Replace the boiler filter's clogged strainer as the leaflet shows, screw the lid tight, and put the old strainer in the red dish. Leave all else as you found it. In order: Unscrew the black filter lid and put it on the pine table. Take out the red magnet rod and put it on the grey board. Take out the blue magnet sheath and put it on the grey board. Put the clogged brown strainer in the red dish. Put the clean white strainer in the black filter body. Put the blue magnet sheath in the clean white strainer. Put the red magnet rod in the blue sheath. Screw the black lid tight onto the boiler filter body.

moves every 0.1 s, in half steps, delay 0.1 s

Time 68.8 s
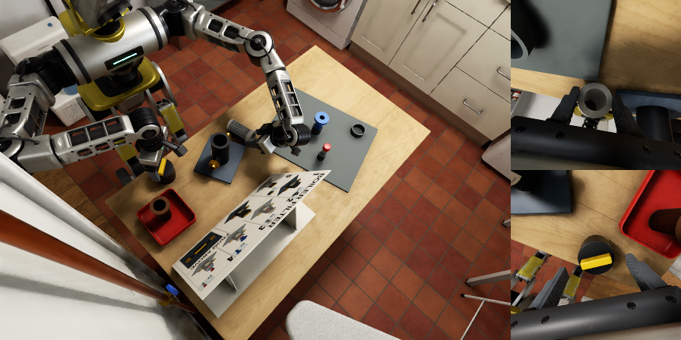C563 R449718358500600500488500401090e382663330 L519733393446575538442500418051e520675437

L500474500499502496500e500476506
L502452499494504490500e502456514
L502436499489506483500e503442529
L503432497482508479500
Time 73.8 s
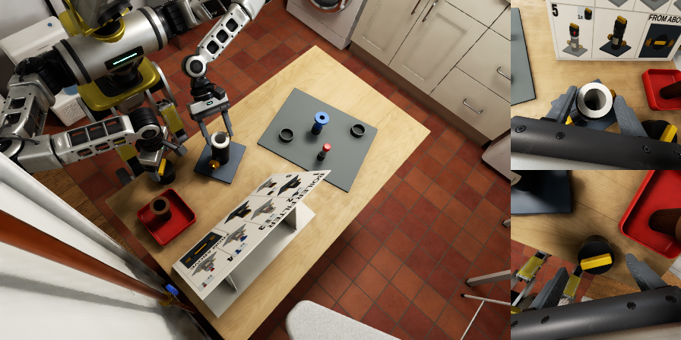C563 R449718358500600500488500401090e382663330 L493705373535572440414500449073e515640459

hold
L500492500
L500480500
L507466502500498500500
L516458507504494502500
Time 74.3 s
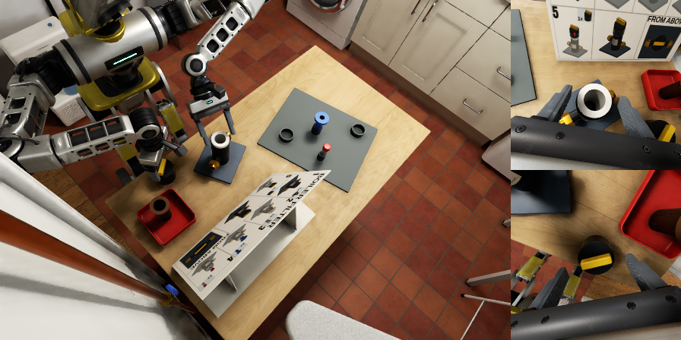C563 R449718358500600500488500401090e382663330 L493703373535572440414500449073e515639460

L536466514508490506500
L562486523513484510500
L585504532518478511500
L598510537520474514500e514518535
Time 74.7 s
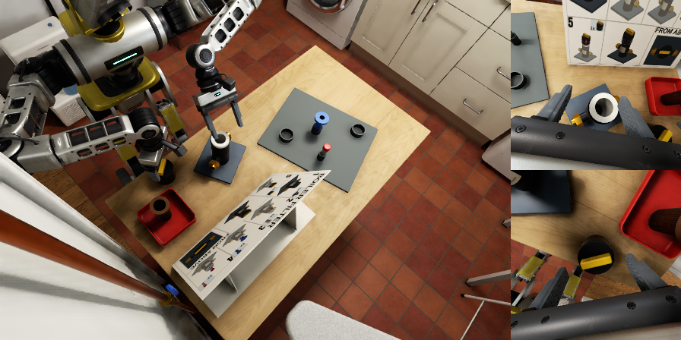C563 R449718358500600500488500401090e382663330 L501696376536576447418499443073e516639467

L602514539520474517500e512520532
L602514542520474517500e514522525
L602516542518472518500e513522515
L600514541518472518500
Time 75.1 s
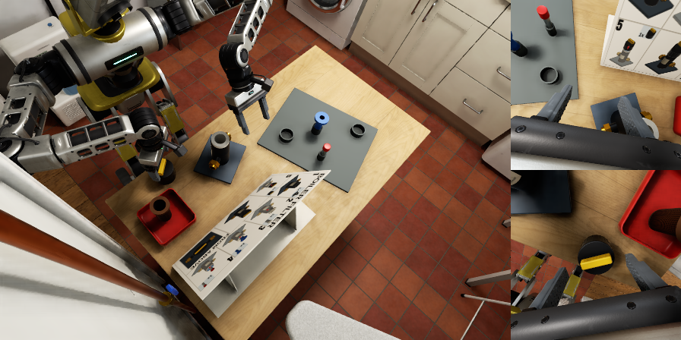C563 R449718358500600500488500401090e382663330 L522699385534587466430499429073e519644474

L599514539517472520500
L599514539515474521500
L599514539515474521500e514530485
L598514537514472522500e513530476
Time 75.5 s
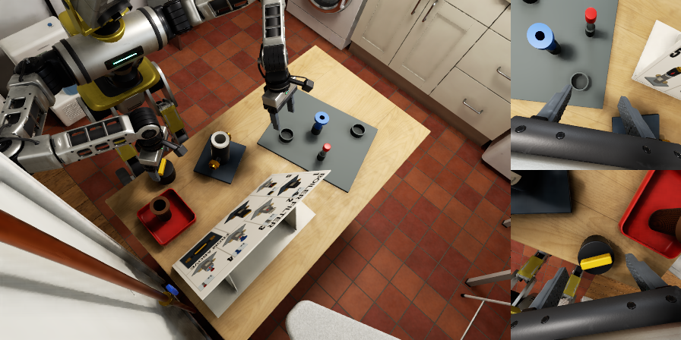C563 R449718358500600500488500401090e382663330 L544702393525595483446499416073e522649474

L595514537511472522500
L592512534510474521500
L584512531510476521500
L572514526507480518500
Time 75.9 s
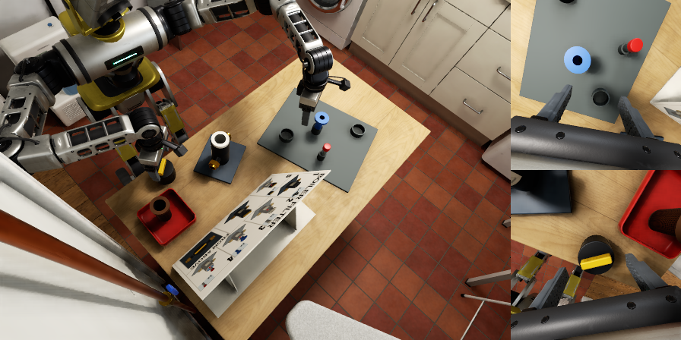C563 R449718358500600500488500401090e382663330 L564705402510599495464499407073e524654467

L555518519505486512500
L532522512502492506500
L514522504501496502500
hold
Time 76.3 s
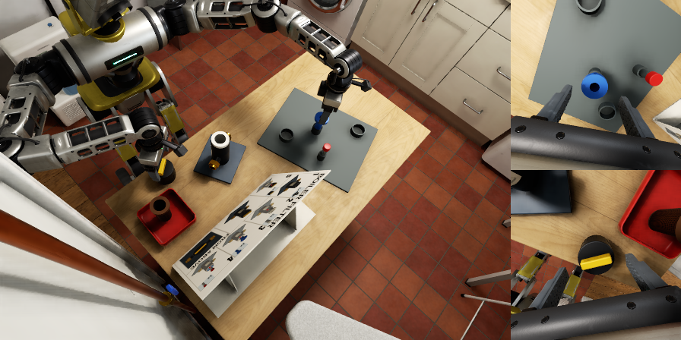C563 R449718357500600500488500401090e382663330 L576709406500600500474500403073e524660456

hold
L500500500
hold
L501502502
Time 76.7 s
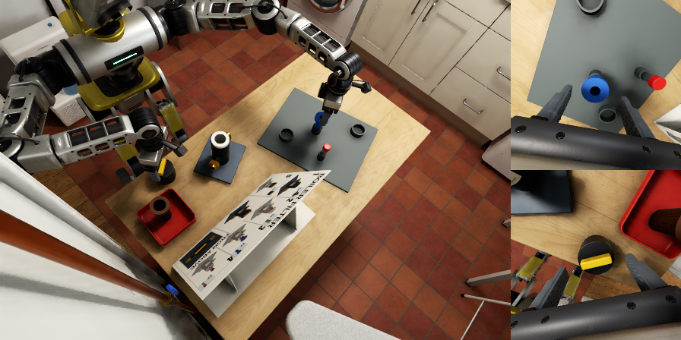C563 R449718358500600500488500401090e382663330 L576710406500600500475500403073e524661456

L500508500
L500516500
L500526500
L500528500
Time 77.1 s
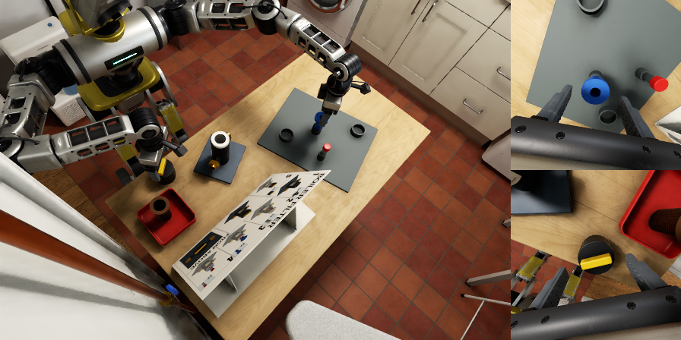C563 R449718358500600500488500401090e382663330 L576712406500600500475500403073e525661456

L500522500
L500512500
L498506501
hold
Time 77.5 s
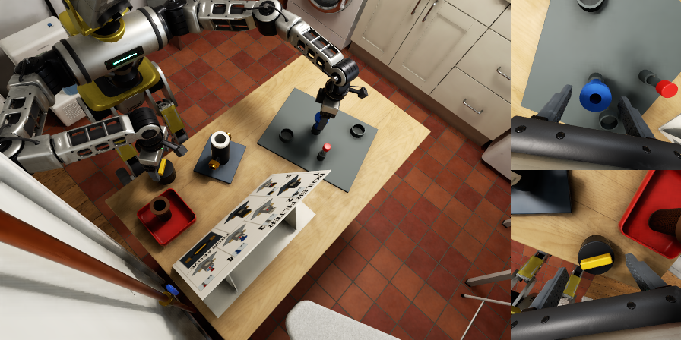C563 R449718358500600500488500401090e382663330 L576717406500600500475500403073e525663457

hold
L502500499500500500460
L502500499500500500460
L500500500500500500468
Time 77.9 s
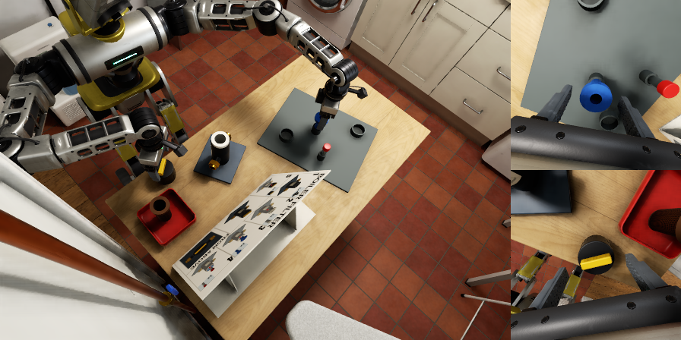C563 R449718358500600500488500401090e382663330 L576717406500600500475500403062e525663457

hold
L500496500
L500484500
L499466498
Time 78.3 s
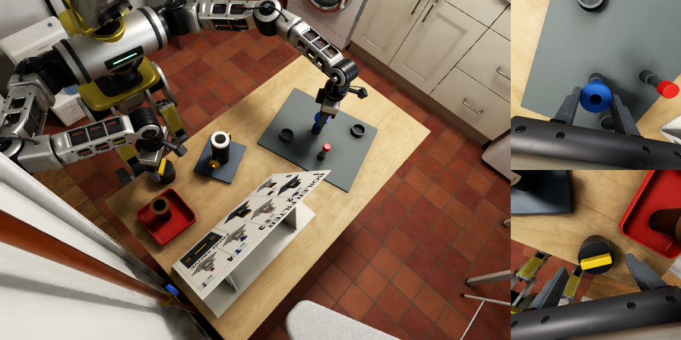C563 R449718358500600500488500401090e382663330 L577717406500600500475500403046e525663457

L497444500
L489434496
L472440489500504500500
L449454480500506500500
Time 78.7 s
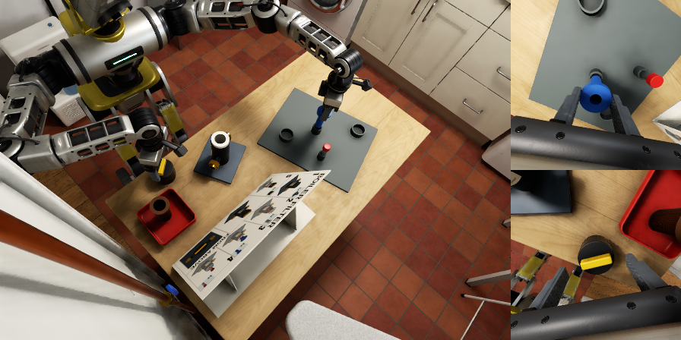C563 R449718358500600500488500401090e382663330 L575707406500600500475500403046e524659456

L427464473500508500500e491464523
L412468468500510500500
L405468466501512502500
L404468464501512502500
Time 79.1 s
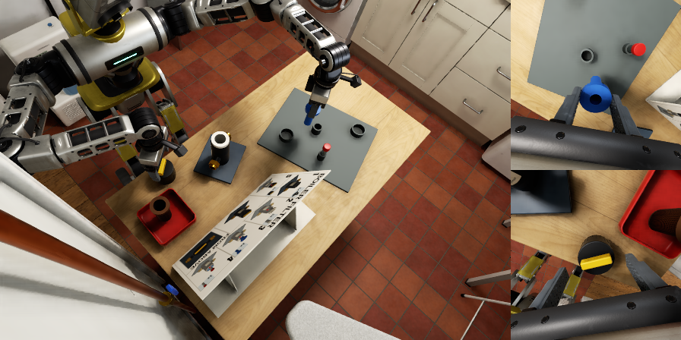C563 R449718358500600500488500401090e382663330 L561698400501600500469500405046e522652461

L404470464498512501500
L404468464498512501500
L406468464501512502500e481470484
L405470463501512502500
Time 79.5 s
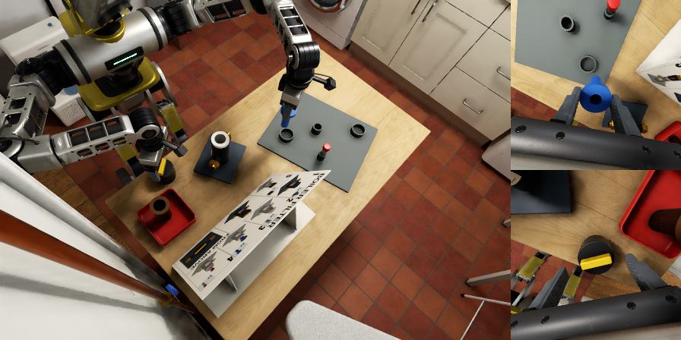C563 R449718358500600500488500401090e382663330 L541691393501600500461500408046e520647461

L404470464500512500500
L405470466498512501500
L404470464498512501500
L404474464501512502500e469472463
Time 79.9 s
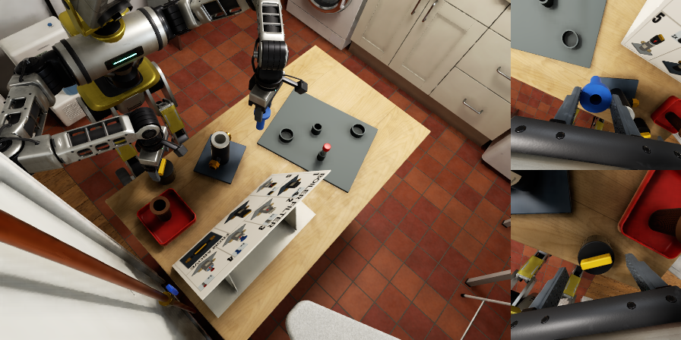C563 R449718358500600500488500401090e382663330 L520684385501600500453500412046e515641456

L405480463500512500500e466472460
L413486466500510500500e469480463
L430496473500508500500e477490470
L450506482500506503500e485496479
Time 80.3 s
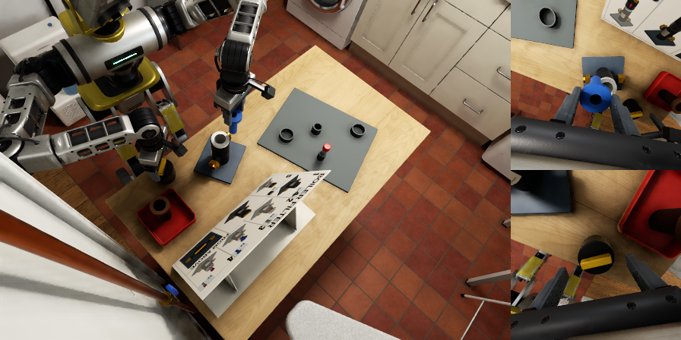C563 R449718358500600500488500401090e382663330 L500680377501600500445501416046e509636447

L474518491
L492520497
hold
hold
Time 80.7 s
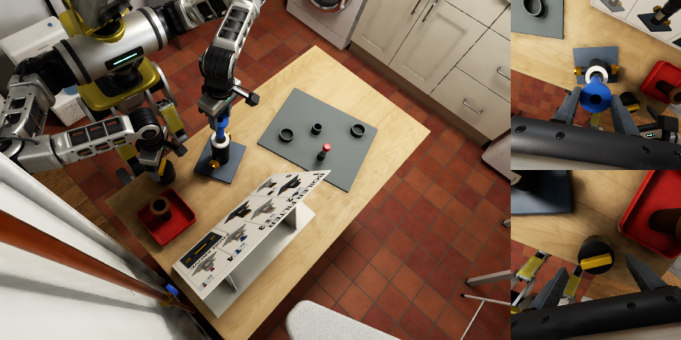C563 R449718358500600500488500401090e382663330 L493683374500600500443500418046e507636444

hold
L500510500
L502520499
L502534499
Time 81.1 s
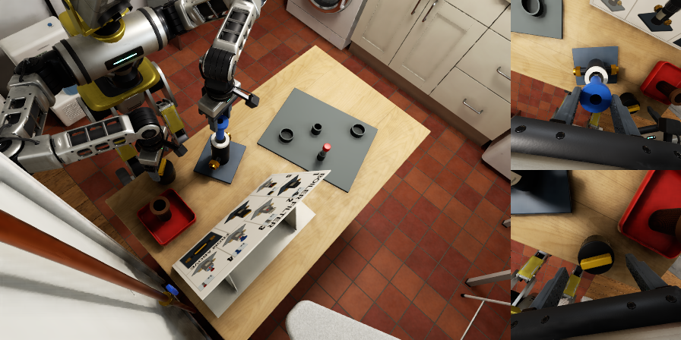C563 R449718358500600500488500401090e382663330 L493684374499600500443500418046e507636444

L502544499
L500556500
L500562500
L500556500
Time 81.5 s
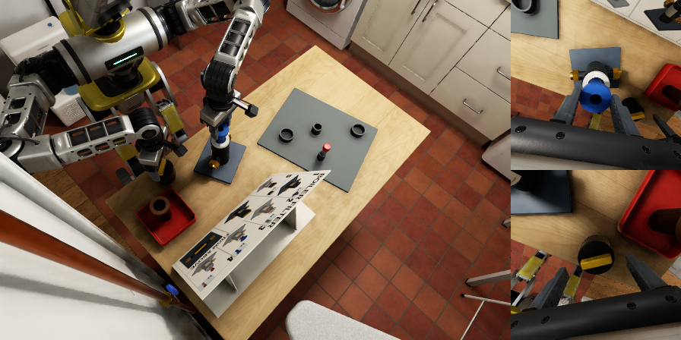C563 R449718358500600500488500401090e382663330 L493695374500600500443500418046e510640444

L500542500e506508498
L500528500
L499516498
L500508500
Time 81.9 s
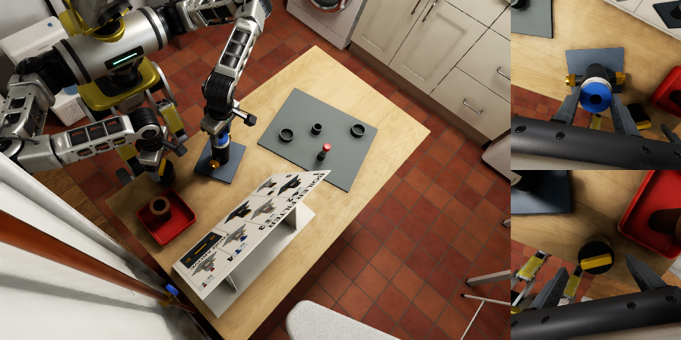C563 R449718358500600500488500401090e382663330 L493703374500600500443500418046e512642443

hold
hold
L500500500
L500500500499500498522
hold
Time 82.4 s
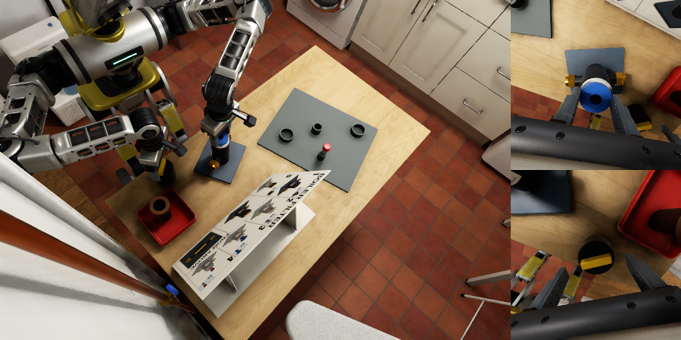C563 R449718358500600500488500401090e382663330 L493704374500600500443500418046e512643443

hold
hold
L500498500
L500488500
L503474500500500500496
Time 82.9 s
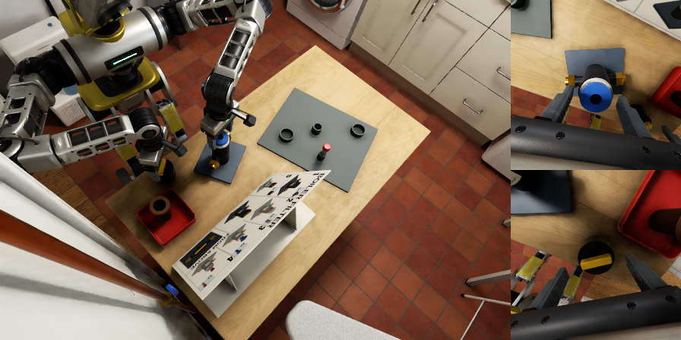C563 R449718358500600500488500401090e382663330 L493703374500600500443500418068e512643443

L520468502
L539470503499498498491
L568484503496498495500
L593500504496498493495
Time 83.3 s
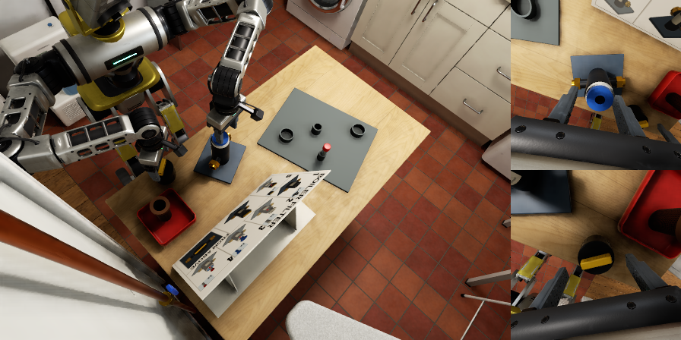C563 R449718358500600500488500401090e382663330 L499697374501600499444500417055e512642445

L607510506496496493500e518516521
L613512506496494493500e517516520
L613512506495496491500e516518515
L613516506495496491500
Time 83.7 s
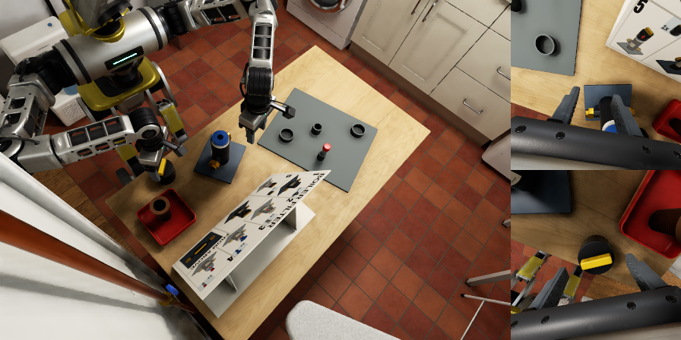C563 R449718358500600500488500401090e382663330 L522699376506600496446500416050e516645450

L613518506495496491500
L613516506495494491500
L613516506495494491500
L612516505495496491500
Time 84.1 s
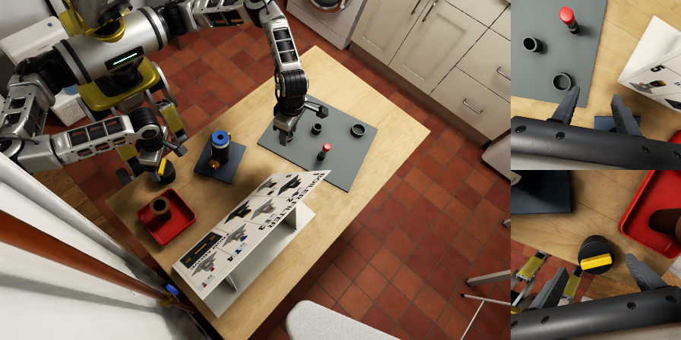C563 R449718358500600500488500401090e382663330 L547702377512599493449500414050e519650451

L612516505495496491500
L609516504495496491500
L593518502495496491500
L572520501
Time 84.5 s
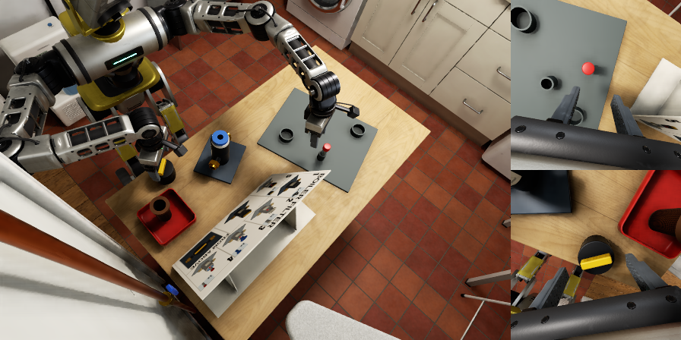C563 R449718358500600500488500401090e382663330 L570706379518598490452500412050e520657445

L543522501497498497500
L519524497
L505516496
hold
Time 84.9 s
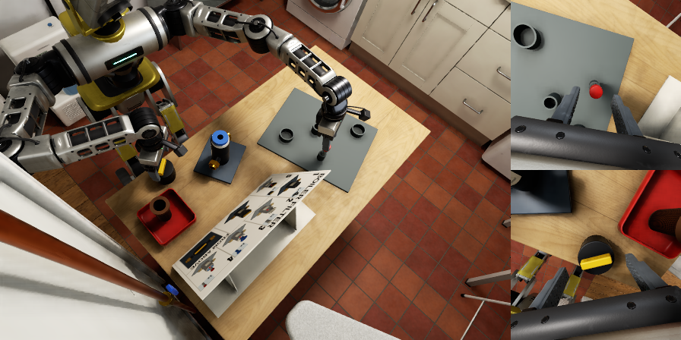C563 R449718358500600500488500401090e382663330 L578711379520597489453500412050e519663439

hold
hold
L500506500
L500514500
L500526500
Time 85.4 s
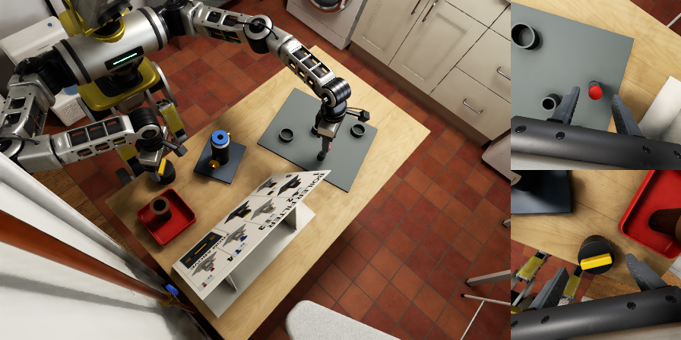C563 R449718358500600500488500401090e382663330 L578711379521597489453500412050e519664439

L500530500
L500526500
L500516500
L502508499
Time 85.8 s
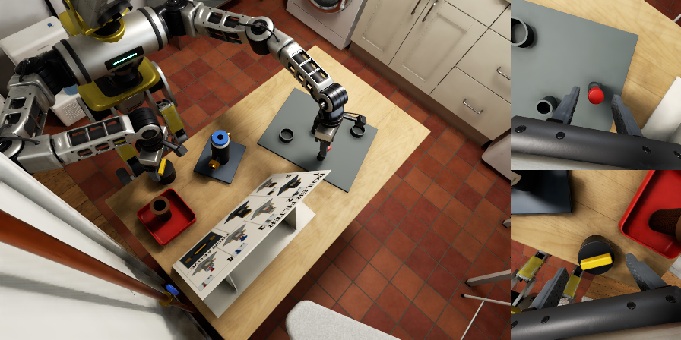C563 R449718358500600500488500401090e382663330 L578717379520597489453500412050e520666440

hold
hold
L500498500499500498460
L500500500499500498460
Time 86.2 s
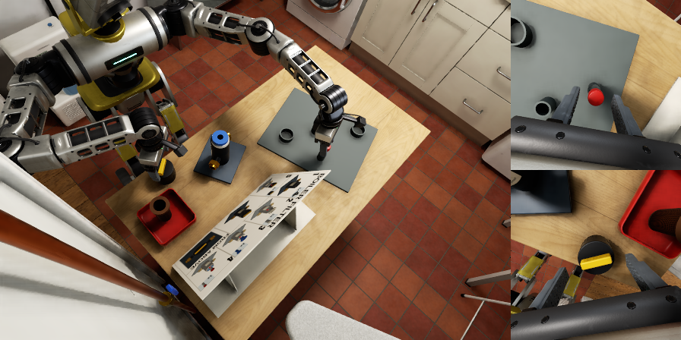C563 R449718358500600500488500401090e382663330 L578718379521597489453500412050e520666440

L498500501500500500460
L500500500501500502490
L500498500500500500490
L500490500500500500490
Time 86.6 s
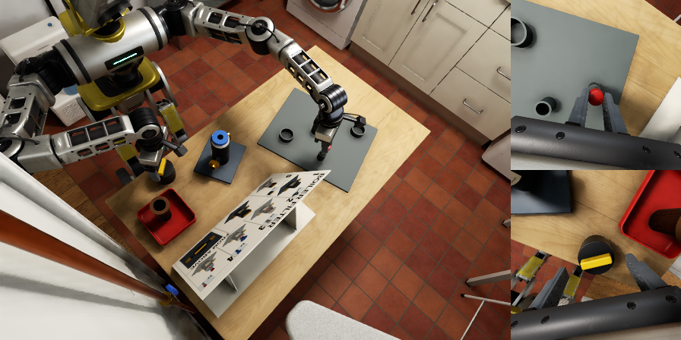C563 R449718358500600500488500401090e382663330 L578718379521597489453500412022e521666440

L500474500
L499450498
L494432500
L479432500500504500500
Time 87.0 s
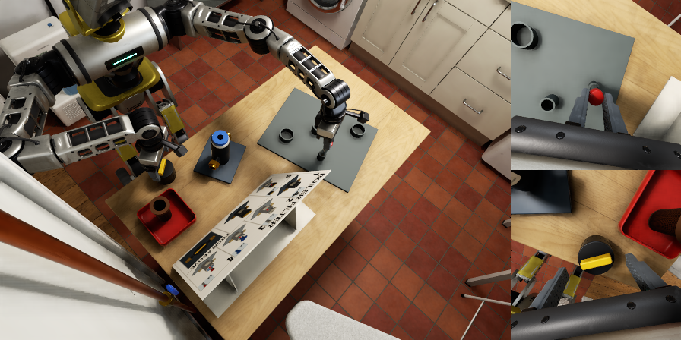C563 R449718357500600500488500401090e382663330 L578711379521597489453500412022e520664439

L461444497502508499500e496454527
L438456498502512499500
L415464496500516500500
L402466497498518501500
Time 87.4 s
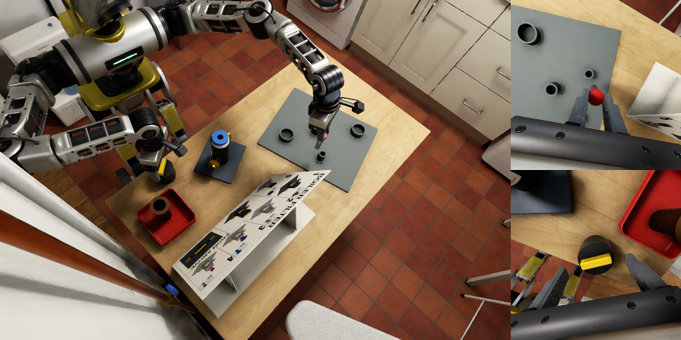C563 R449718357500600500488500401090e382663330 L568699378521597488447501415022e519655444

L400464496498518501500
L400464496501518502500
L400466494501520502500
L400466494501520502500
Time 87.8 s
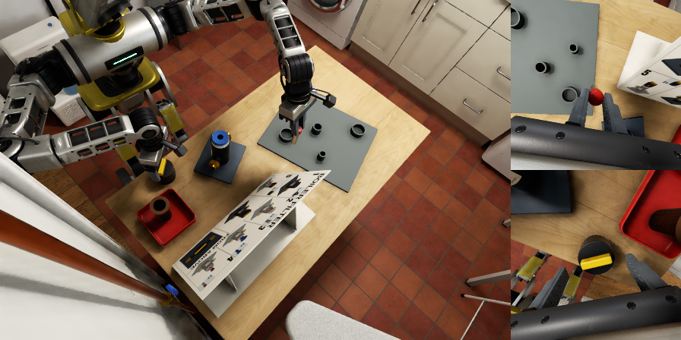C563 R449718358500600500488500401090e382663330 L547692377519597485436501423022e519648454

L401464495500518500500e486470512
L401464495498518501500e482468507
L400466494500518503500
L400468494501520502500
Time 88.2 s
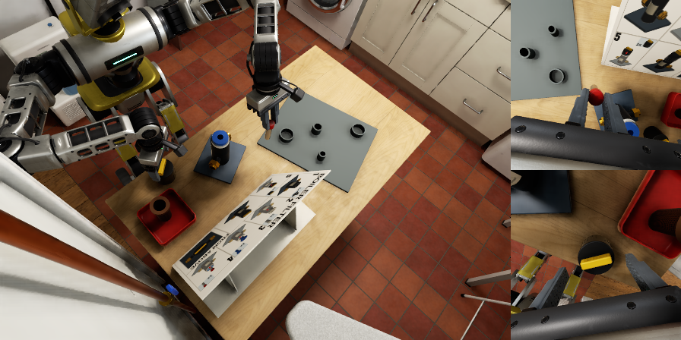C563 R449718358500600500488500401090e382663330 L525685376516597482426500433022e516641457

L398468495500520500500
L400476496500518500500
L405484497500518500500
L422494495501514502500e482482489
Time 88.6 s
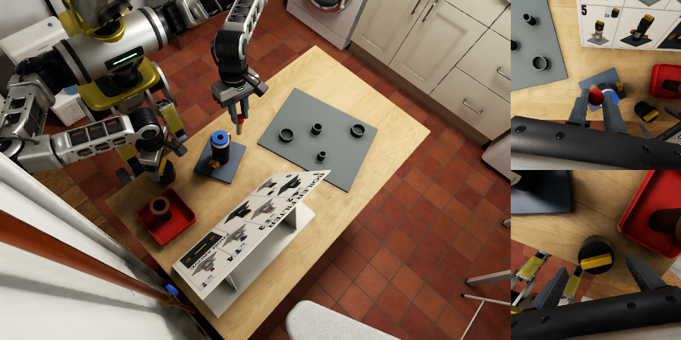C563 R449718358500600500488500401090e382663330 L504679375514597480417500444022e512636456

L442502497500510500500e485486492
L467514499500506500500e496496495
L486520499e503504497
L497514500e503504500
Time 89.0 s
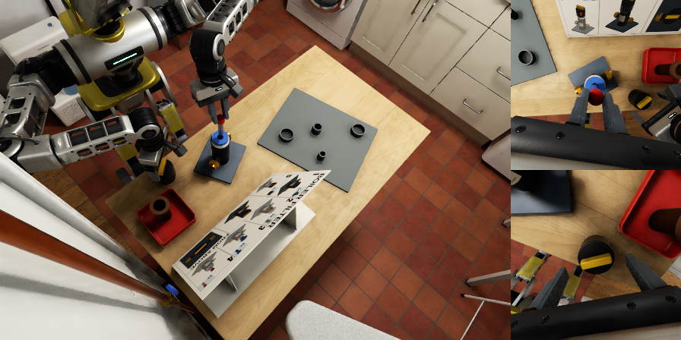C563 R449718358500600500488500401090e382663330 L493680374513597480414501449022e509634453

Le501502502
hold
L500498500500502500500
hold
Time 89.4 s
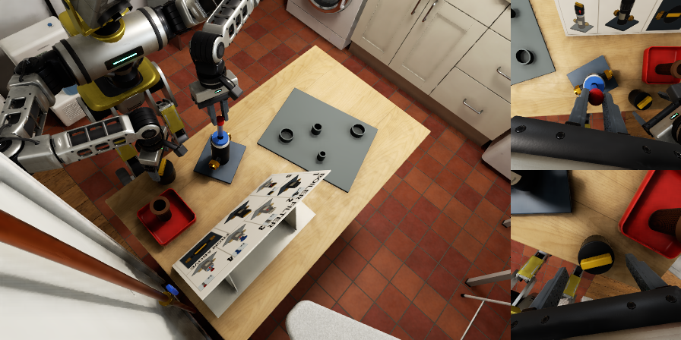C563 R449718358500600500488500401090e382663330 L493682374512597480414500449022e510634453

hold
L502506499
L502512496
L500516497
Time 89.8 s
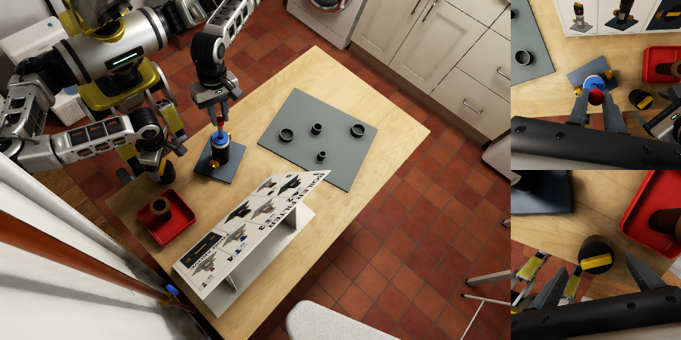C563 R449718358500600500488500401090e382663330 L493682374512597480413500450022e510635453

L499518498
L500520500
R500502500 L500522500
R500512500 L500532500
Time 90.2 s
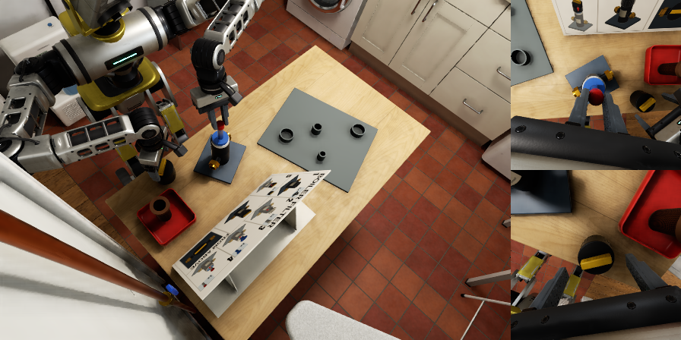C563 R449718358500600500488500401090e382663330 L493687374512597480413500450022e511636453

R500528500 L500542500
R500544497 L501548502e507510499
R499554498 L501548502e506510498
R500546500 L500536500e506510498
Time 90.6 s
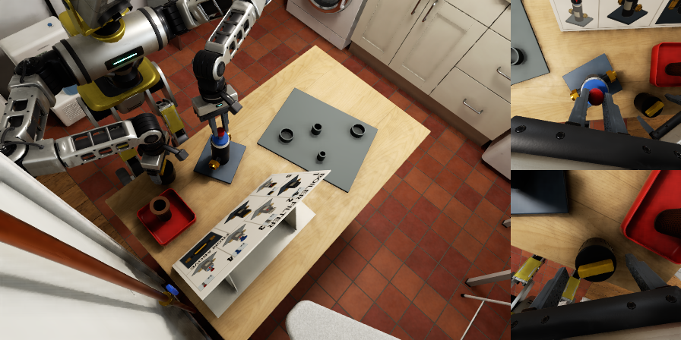C563 R449725357500600500488500401090e383666330 L493696374512597480413500450022e512638452

R500532500 L500524500e506508498
R500516500 L500512500e503504500
L500504500
hold
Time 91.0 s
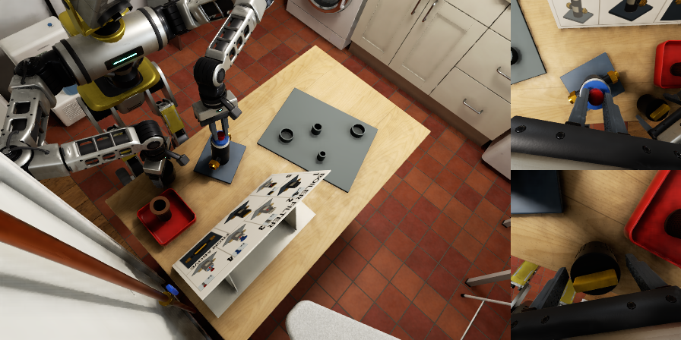C563 R449731357500600500488500401090e383669329 L493700374512597479413500450022e513640451

R500498500500500500460
R500500500500500500460
R500500500500500500460
R500500500500500500482
